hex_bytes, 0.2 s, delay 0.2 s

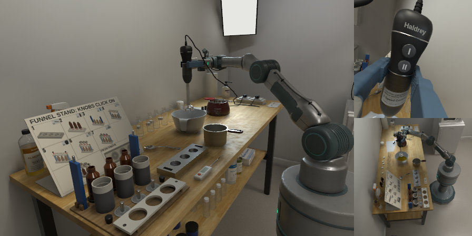R 31 95 1351, -92 -1 -40, -40 1 92, 51. Base. Camera 484, -1 29 96, 100 4 0

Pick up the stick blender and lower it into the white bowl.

7A47FE7F8800800800893800800800
